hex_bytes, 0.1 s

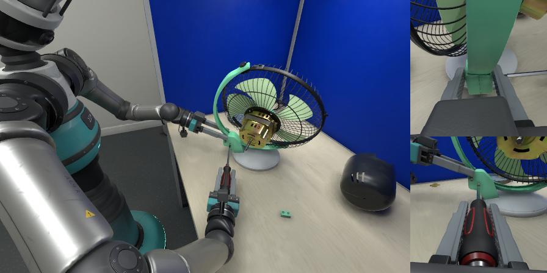R 56 445 422, 18 1 98, 98 11 -18, 30. L 65 417 599, 92 35 -17, -18 0 -98, 38. Camera 507, -2 58 81, 100 3 0

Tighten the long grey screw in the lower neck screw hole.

8007FF8007E5802AD8FFF800800800800800800ACC
